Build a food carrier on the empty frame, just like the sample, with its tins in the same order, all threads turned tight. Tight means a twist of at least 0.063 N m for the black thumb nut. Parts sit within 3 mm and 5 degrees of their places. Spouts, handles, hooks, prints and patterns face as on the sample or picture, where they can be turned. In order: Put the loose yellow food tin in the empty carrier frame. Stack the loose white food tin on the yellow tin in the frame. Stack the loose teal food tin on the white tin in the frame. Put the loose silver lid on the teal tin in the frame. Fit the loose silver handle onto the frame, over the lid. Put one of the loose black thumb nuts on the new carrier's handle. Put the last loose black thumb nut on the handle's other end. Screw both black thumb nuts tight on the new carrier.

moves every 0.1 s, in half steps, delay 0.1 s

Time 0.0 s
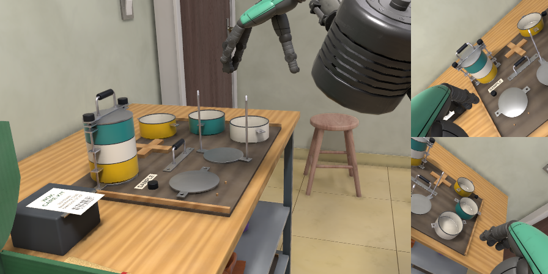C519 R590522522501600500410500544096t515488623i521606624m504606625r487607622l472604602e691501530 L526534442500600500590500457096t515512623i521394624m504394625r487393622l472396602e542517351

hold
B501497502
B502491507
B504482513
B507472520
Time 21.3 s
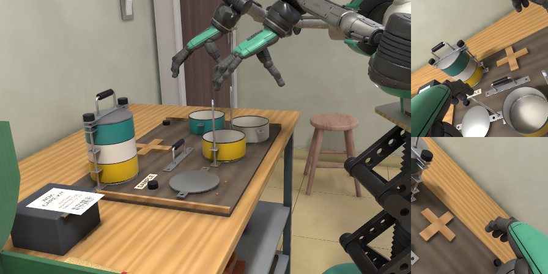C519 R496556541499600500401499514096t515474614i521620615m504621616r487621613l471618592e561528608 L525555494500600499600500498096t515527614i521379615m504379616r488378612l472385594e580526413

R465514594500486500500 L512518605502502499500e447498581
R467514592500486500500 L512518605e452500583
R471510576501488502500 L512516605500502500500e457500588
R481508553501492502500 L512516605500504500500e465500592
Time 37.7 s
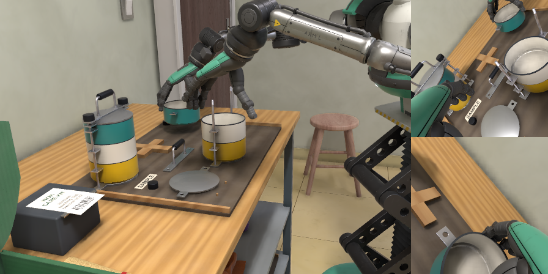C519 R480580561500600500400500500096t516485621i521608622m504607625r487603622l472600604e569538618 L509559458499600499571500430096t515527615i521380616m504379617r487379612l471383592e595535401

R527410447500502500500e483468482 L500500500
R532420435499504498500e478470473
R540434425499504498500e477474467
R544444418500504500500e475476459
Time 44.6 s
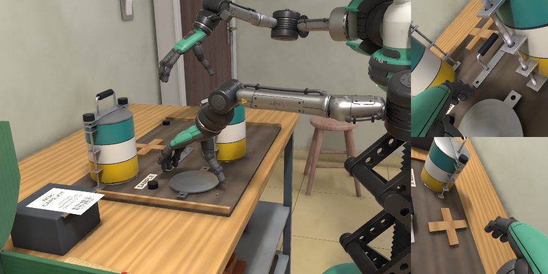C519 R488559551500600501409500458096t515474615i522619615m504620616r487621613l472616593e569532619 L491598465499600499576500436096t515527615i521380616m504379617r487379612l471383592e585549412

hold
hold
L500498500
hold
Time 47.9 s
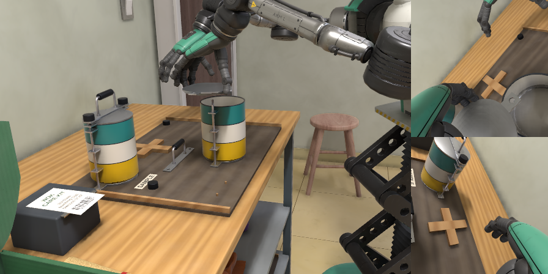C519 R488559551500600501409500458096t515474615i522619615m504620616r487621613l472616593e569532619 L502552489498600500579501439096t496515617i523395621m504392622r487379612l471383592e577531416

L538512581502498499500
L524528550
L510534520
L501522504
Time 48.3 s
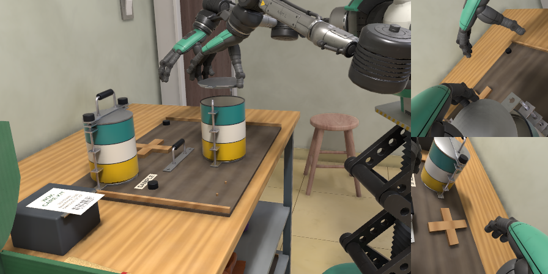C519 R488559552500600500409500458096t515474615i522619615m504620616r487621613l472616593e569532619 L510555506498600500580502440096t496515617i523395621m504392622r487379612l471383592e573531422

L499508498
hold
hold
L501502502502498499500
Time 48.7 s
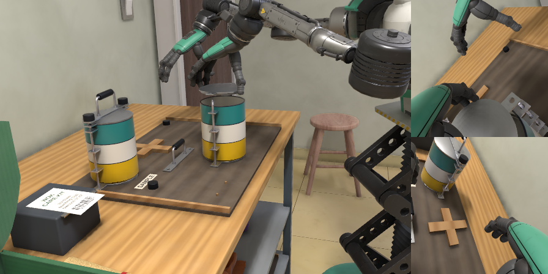C519 R488559551500600501409500458096t515474615i522619615m504620616r487621613l472616593e569532619 L510558506498600501580502440096t496515617i523395621m504392622r487379612l471383592e573532422

L501504502504496499500
L501508502506496498500
L501508504506496498500
L501510504504496499500
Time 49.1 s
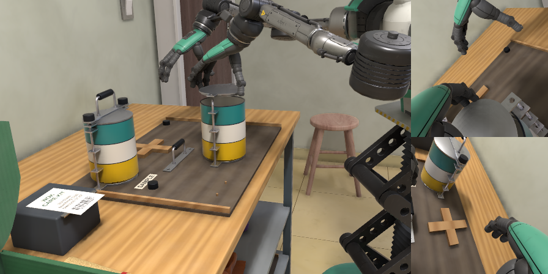C519 R488559551500600501409500458096t515474615i522619615m504620616r487621613l472616593e569532619 L510559507499600503581503442096t496515617i523395621m504392622r487379612l471383592e574533421

L502512501
L502514499
L500512500
L500508500
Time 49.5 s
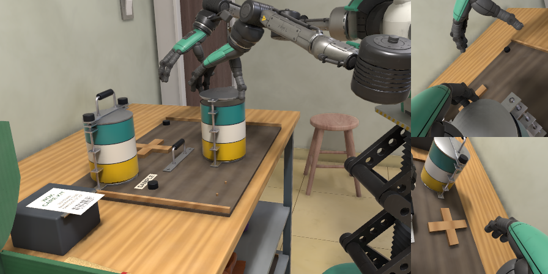C519 R488559551500600501409500458096t515474615i522619615m504620616r487621613l472616593e569532619 L510561507499600505582503443096t496515617i523395621m504392622r487379612l471383592e574535421

hold
hold
hold
L501504502
L501510502502500499500
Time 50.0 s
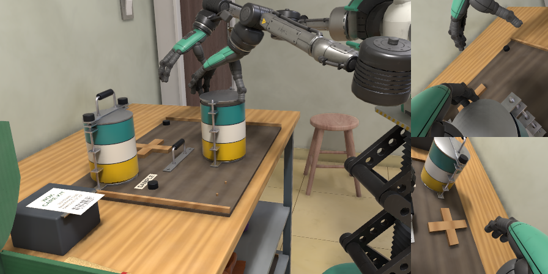C519 R488559551500600501409500458096t515474615i522619615m504620616r487621613l472616593e569532619 L510563507499600505582503443096t496515617i523395621m504392622r487379612l471383592e574535421

L502514499
L502512499502502499500
hold
L500502500
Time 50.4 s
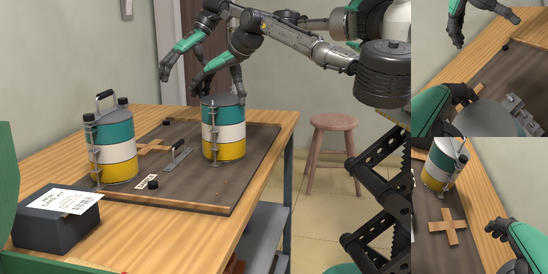C519 R488559551500600501409500458096t515474615i522619615m504620616r487621613l472616593e569532619 L510565508499600506582504443096t496515617i523395621m504392621r487379612l471383592e575537421

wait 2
L500500500t500496501i500503500m500502500
L500498500t500499500i500499500m500500501
Lt500501499i500499499m500499499r500499499l500499499
L500494500t500502499i500498499m500498499r500498498l500498498
L500486500t499503499i500498498m500498498r500497498l499497497
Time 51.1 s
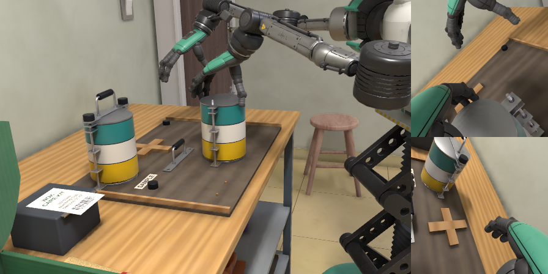C519 R488559551500600501409500458096t515474615i522619615m504620616r487621613l472616593e569532619 L510565508500600506582504442096t496516616i523394621m504391622r487379612l471383592e575537421

L502472499t503504499i500497498m500497498r500496497l499497497
L502454499t502505498i499493497m500494497r500498498e495474503
L500442500t511506499i499492497m500493497r501500500l500501501
L500448500t512505500i498493498m500493498r500502502l501503503
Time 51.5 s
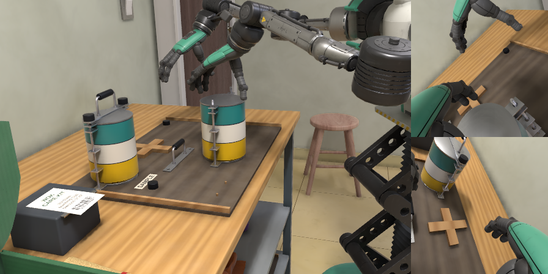C519 R488559551500600501409500458096t515474615i522619615m504620616r487621613l472616593e569532619 L510560507500600506582504442096t497521615i523390618m504388619r487375609l471379589e574534421

L502464499t511503500i499495499r500503503l501503503
L500482500t507501499i499496499m501497499r500503503
L500494500t506501500
Lt505501500
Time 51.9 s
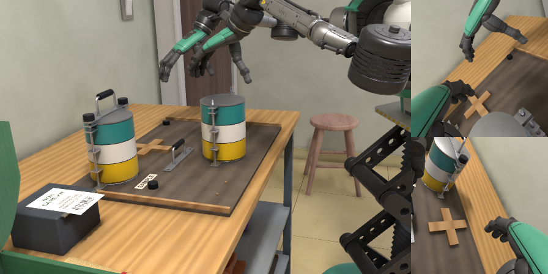C519 R488559551500600501409500458096t515474615i522619615m504620616r487621613l472616593e569532619 L510552508499600506582504442096t510526615i521382616m504381617r488378612l471382592e573531422

Lr500501500
hold
Lt500498501i500502502m500500501r500502501
Lt500494504i501506505m500504504r499518504l501508506
Lt502490506i502511507m501509506r500562494l503539515
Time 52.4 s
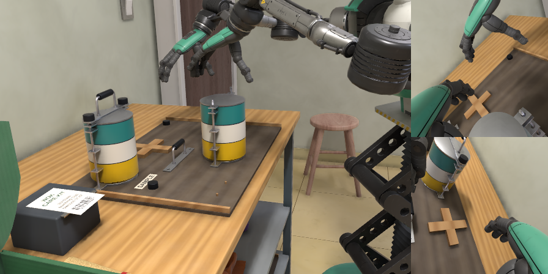C519 R488559551500600501409500458096t515474615i522619615m504620616r487621613l472616593e569532619 L510552508499600506582504442096t515526615i521381616m504380616r488380613l472383592e573531422

Lt501488507i502512507m502512508r502575467l506570497
Lm502510505r503556451l506567465
Lm501506503r502521464l504539456
Lt499498501l502508470
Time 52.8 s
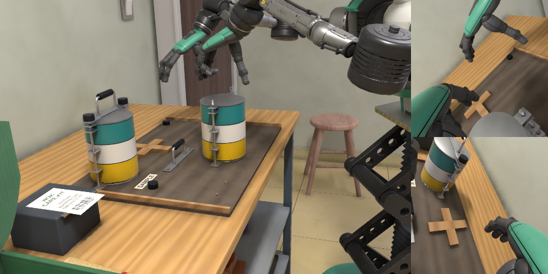C519 R488559551500600501409500458096t515474615i522619615m504620616r487621613l472616593e569532619 L510552508500600506582504442096t516514622i523392624m506391624r489457585l477452591e573531422

Ll500500490
L498500501t500492502i500503501m500503500r500500495l501499496
L485502498498498499500t500487501i500508501m500509500
L466504497497494497500t500486501i500511501m500512500
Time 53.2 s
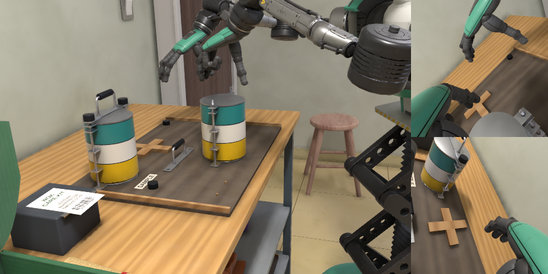C519 R488559551500600501409500458096t515474615i522619615m504620616r487621613l472616593e569532619 L510552508499600506582504442096t515511623i523395624m506394625r490460570l478461561e573531422

L438506494495490495500t500490500i500512500m500512500
L413512490494488493500i500511499m500512500
L399518488492486492500i500511500m500512500
L399528488491484490500t500498498i501512500m500512500e468486575
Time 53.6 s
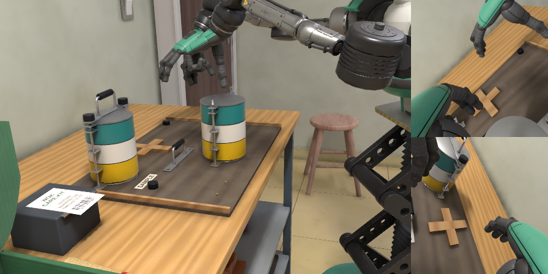C519 R488559551500600501409500458096t515474615i522619615m504620616r487621613l472616593e569532619 L498553506503600503585499447071t515496626i523410625m506409625r490460567l479461560e569530429

L421554490489482490500t500492499i501513500m500512500e476496566
L449582495490482492500t500488500i500512500m500512500e485514552
L474598497490484492500t500488500i500505500m500505500e493528535
L491598498492486494500t500489500i500505500m500505500e496532522
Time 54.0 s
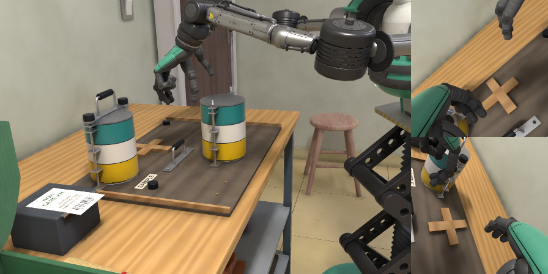C519 R488559551500600501409500458096t515474615i522619615m504620616r487621613l472616593e569532619 L481564504511599497590489459050t515489624i524425625m506424625r490460567l479461560e563529444

L498576501493488496500t500499500i500501500m500501500
L501548502495492497500t500495499i499506499m500506499r500500498l500500499
L500522500t500498500i500501500m500502500r500500499l500501500
Lt500496500
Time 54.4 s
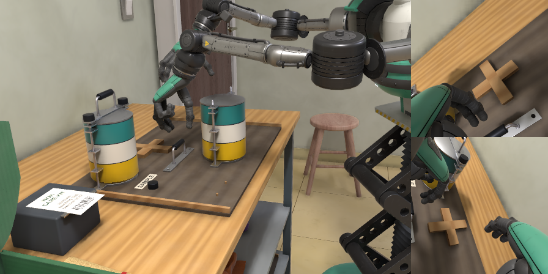C519 R488559551500600501409500458096t515474615i522619615m504620616r487621613l472616593e569532619 L480580503516598493593483467038t515482624i524429625m506429625r490460566l479461559e563535448

Lt500499500i500499500
Lt500492499i500504499m500504499r500500499l500499499
L500500500t500498500i500499500m500499500r500500501l500499500
L501508502t500496500i500502500m500502500r500499500
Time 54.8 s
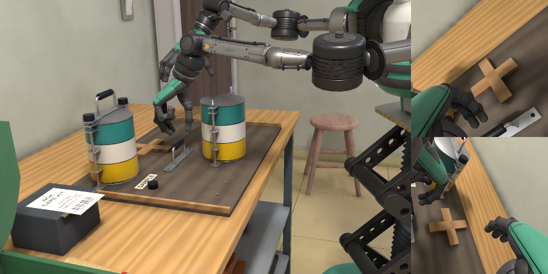C519 R488559551500600501409500458096t515474615i522619615m504620616r487621613l472616593e569532619 L480581503516598493593483467028t515475624i524432625m506432625r490460565l478461559e563535448

L501520502t500502501i500498501m500498501r500500501
L500532500
L500536500501500502500m500498500
L500532500i500499500
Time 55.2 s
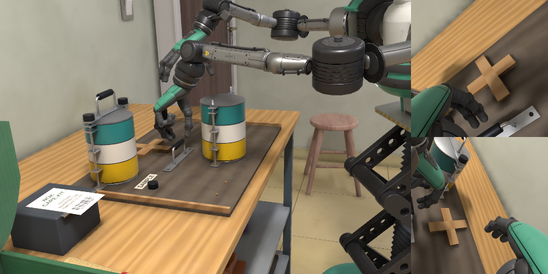C519 R488559551500600501409500458096t515474615i522619615m504620616r487621613l472616593e569532619 L480586503516598493593483467030t515476624i524431626m506431625r490460566l478461560e563537448

L502520499
L502510499
hold
hold
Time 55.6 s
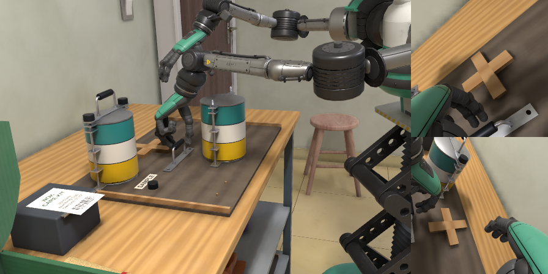C519 R488559551500600501409500458096t515474615i522619615m504620616r487621613l472616593e569532619 L480590503515599493593483467032t515476625i524430625m506430625r490460566l478461560e563539448

hold
Lt500494500i500505500m500505500
hold
Li500505500m500505500
Lt500495500i500506500m500505500
Lt500496500i500505500m500505500
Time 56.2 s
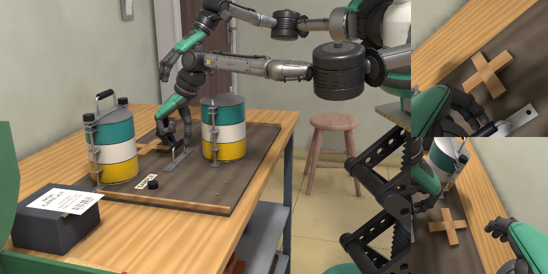C519 R488559551500600501409500458096t515474615i522619615m504620616r487621613l472616593e569532619 L480590503515599493593483467021t515471625i524435626m506435625r490460566l478461560e563540448

Lt500495500i500506500m500505500
Lt500495500i500506500m500505500
Lt499500500i500504500m500505500
Lt500495498i499503499m500502499
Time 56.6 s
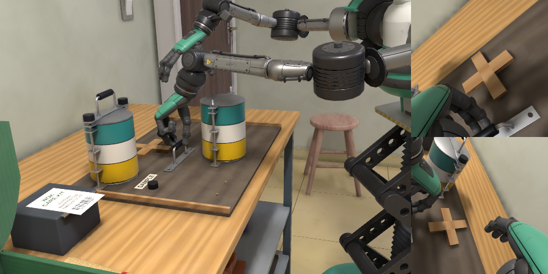C519 R488559551500600501409500458096t515474615i522619615m504620616r487621613l472616593e569532619 L480590503515599493593484467012t515468625i524441626m506440626r490460566l478461560e563539448

Lt501487495i499505497m500504497r500500497l501500498
Lt502479493i498507497m499506496
Li498508497m499507496r500500497l501500497
L500490500i498509497m499508497r500500497
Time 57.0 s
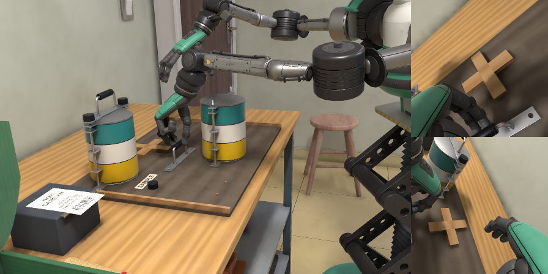C519 R488559551500600501409500458096t515474615i522619615m504620616r487621613l472616593e569532619 L480590503515599493593483467010t515465624i524441625m506440625r490460564l479461558e563540448

L500476500t502483494r500500497l501500498
L500452500i499510496r500500497l501500498
L500424500500502500500m500509496r500500497l500500498
L502404499
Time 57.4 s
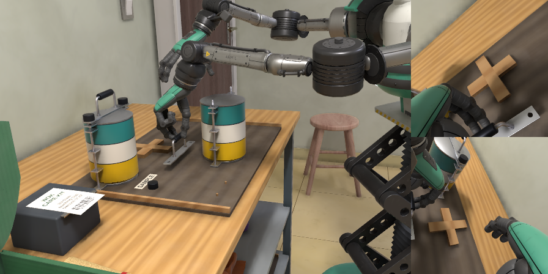C519 R488559551500600501409500458096t515474615i522619615m504620616r487621613l472616593e569532619 L480583503515599493593484467010t515465624i524441625m506440625r490460561l479460555e563538447

L504396501r500499497l500500498e497448503
L511394501e499446502
L519394503e501450498
L536402503r500499499l500499498e505456486
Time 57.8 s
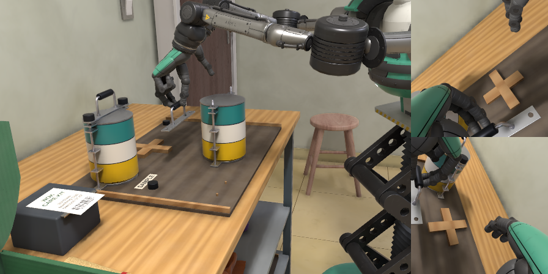C519 R488559551500600500409500458096t515474615i522619615m504620616r487621613l472616593e569532619 L481561504515599493593484467010t515465624i524441625m506440625r490460558l479460553e562528448

L553412504
L570422506499502498500
L585438508r499499499l500499499
L589464507
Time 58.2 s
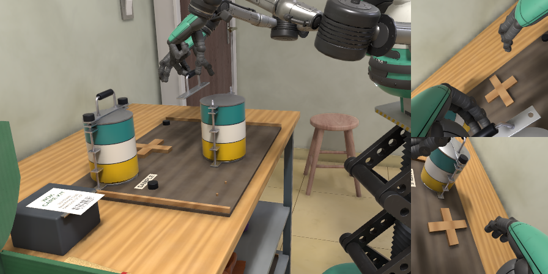C519 R488559551500600500409500458096t515474615i522619615m504620616r487621613l472616593e569532619 L494544505515599493593483466010t515465624i524441625m506440625r490459557l478459551e564520443

L585492506e515500457
L561516504e513506465
L532530502
L511528501
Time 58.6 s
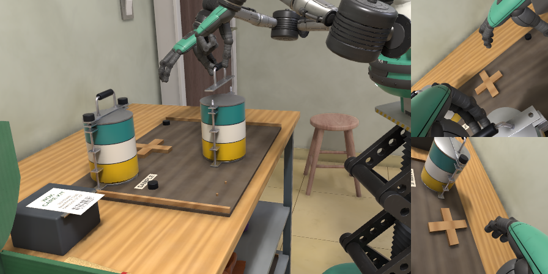C519 R488559551500600500409500458096t515474615i522619615m504620616r487621613l472616593e569532619 L509543506515599493592483466010t515465624i524441625m506440625r490458556l478459551e567519434

L502516501
hold
hold
L500500500
L500500500
